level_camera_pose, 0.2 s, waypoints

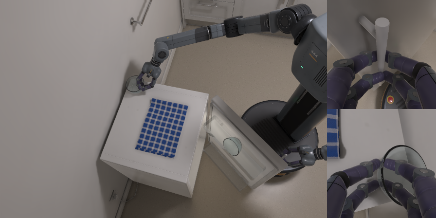R -309 1356 778, -54 76 -37, -84 -41 36, 2, tips 22 -9 177, 22 12 177, -22 8 176, -22 -13 176. L 478 1531 345, -76 65 5, 6 0 100, 0, tips 22 5 175, 22 -4 175, -22 -2 172, -22 9 177. Camera 1741, -12 90 41, 99 13 0
R423839444446576463416459536002t500500500i500500500m500500500r500500500 L620883336424565505506500600000t500500500i500500500m500500500r500500500

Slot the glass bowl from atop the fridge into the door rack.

R426831445446576463416459536000t500519489i500469483m500475485r500530485 L620883336424564504506500600000t500476485i500536476m500532479r500459474
